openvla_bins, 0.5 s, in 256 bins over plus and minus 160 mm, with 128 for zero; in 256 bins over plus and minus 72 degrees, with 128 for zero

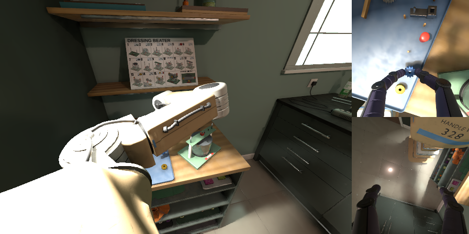R 307 198 -58, 0 86 52, -49 -45 75, 126, tips 0 -74 146, 0 74 147. L -69 181 687, -8 79 61, 81 -31 50, 19, tips 0 17 146, 0 -18 147. Base. Head 61 31. Camera 566, 0 -86 -52

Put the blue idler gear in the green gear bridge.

128 128 128 128 128 128 255 128 128 128 128 128 128 192 65 115 128 171 155 8 128 127 128 128 129 127 128 128 128 128 128
